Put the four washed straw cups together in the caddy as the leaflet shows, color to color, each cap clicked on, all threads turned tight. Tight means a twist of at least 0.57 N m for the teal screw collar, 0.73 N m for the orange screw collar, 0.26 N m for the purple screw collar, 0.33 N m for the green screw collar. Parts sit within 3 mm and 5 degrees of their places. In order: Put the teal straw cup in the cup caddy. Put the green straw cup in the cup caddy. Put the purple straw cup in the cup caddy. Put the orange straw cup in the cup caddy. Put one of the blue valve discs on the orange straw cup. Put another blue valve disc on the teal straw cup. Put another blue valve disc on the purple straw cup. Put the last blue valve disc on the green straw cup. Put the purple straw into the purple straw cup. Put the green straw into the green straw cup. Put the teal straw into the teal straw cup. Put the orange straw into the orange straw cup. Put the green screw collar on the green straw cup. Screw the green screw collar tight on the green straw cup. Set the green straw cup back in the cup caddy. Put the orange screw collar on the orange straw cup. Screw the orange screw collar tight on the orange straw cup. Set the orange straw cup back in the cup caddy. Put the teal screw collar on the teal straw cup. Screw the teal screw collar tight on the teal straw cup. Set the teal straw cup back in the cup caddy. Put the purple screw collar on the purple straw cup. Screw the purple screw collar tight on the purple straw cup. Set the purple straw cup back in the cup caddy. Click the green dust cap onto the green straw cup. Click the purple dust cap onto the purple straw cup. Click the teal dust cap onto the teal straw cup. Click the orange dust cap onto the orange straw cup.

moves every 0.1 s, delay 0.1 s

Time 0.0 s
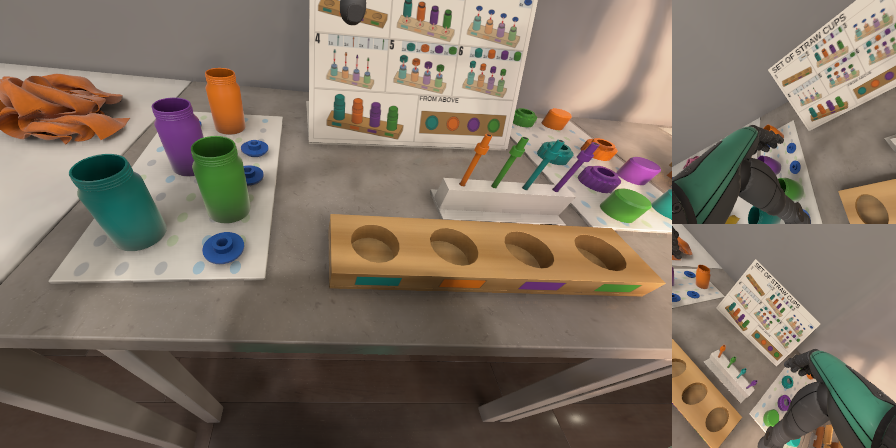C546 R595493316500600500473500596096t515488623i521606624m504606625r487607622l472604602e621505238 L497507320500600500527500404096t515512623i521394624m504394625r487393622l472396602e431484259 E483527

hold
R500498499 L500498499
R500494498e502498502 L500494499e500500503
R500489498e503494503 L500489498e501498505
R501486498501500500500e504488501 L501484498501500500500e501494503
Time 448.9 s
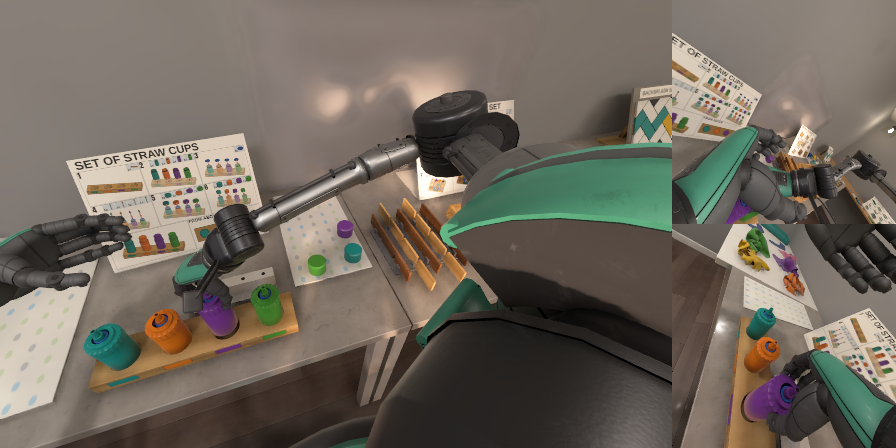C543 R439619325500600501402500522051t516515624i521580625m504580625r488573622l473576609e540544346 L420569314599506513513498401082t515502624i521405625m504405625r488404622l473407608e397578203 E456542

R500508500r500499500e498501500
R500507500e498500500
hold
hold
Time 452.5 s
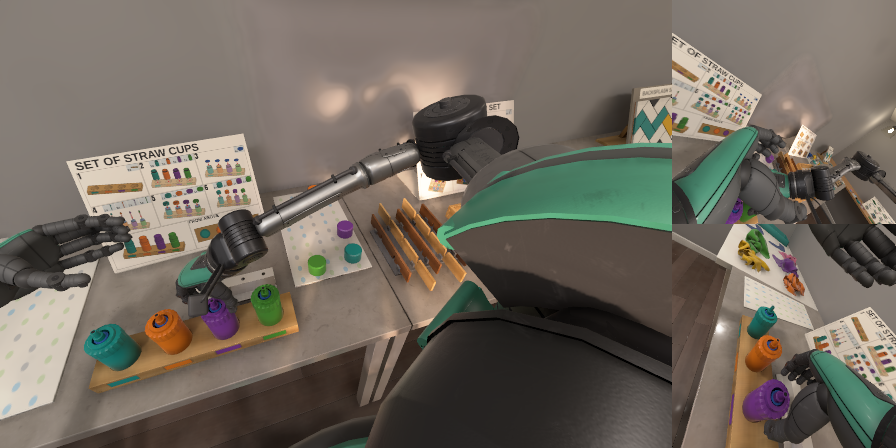C543 R439616326500600501402499522067t515506624i521587625m504587625r488588622l473589609e540542346 L420569314599506513513498401082t515502624i521405625m504405625r488404622l473407608e397578203 E456542

R500474500
R500481500
R500491500
hold
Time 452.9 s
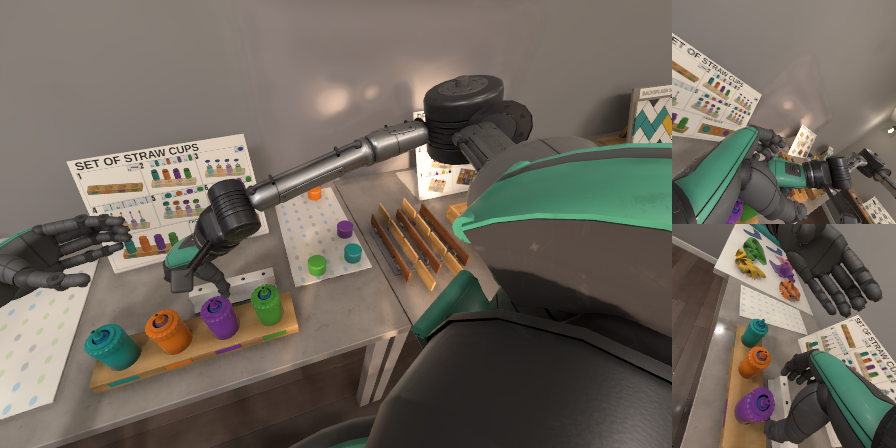C543 R439606326500600501402499522067t515506624i521587625m504587625r488588622l473589609e542538347 L420569314599506513513498401082t515502624i521405625m504405625r488404622l473407608e397578203 E456542

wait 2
Ri500501500
Rt500496500i500506500m500503500r500493499l499500500
Rt500489500i501512500m501509500r500472490l502482501
Rt500484499i502513500m502515500r502455466l506457488
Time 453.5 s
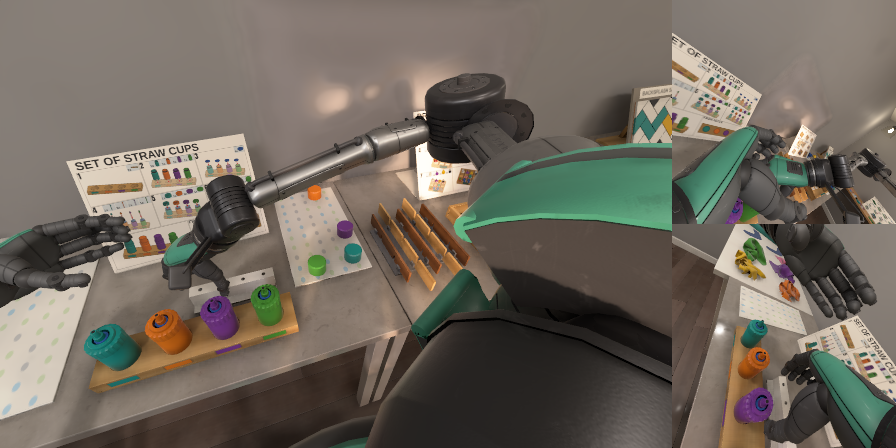C543 R439606326500600501402500522071t515504624i521591626m504589626r488584621l472587610e542538347 L420569314599506513513498401082t515502624i521404625m504405625r488404622l473407608e397578203 E456542

Rt500486499i502512499m502515500r502462452l507452464
Rr502481461l504472451
Rr501496481l501493466
Rm500502500l499502484
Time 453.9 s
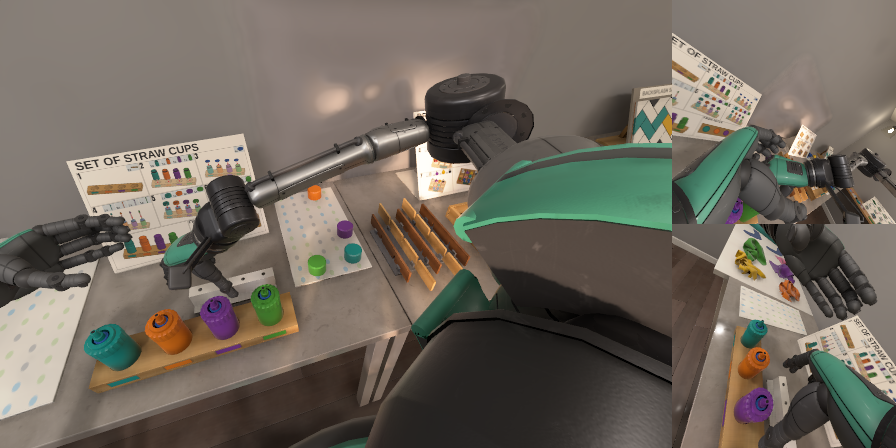C543 R439606326500600501402500522096t515488623i523604625m506605626r490540575l479537576e542538347 L420569314599506513513498401082t515502624i521404625m504405625r488404622l473407608e398578203 E456542

Rr500500498l500501496
R502498502t500505501i501495500m500495499r500501495l500501497
R506494506t500510501i501489500m500489499
R513496513t500513501i500490500m500489500
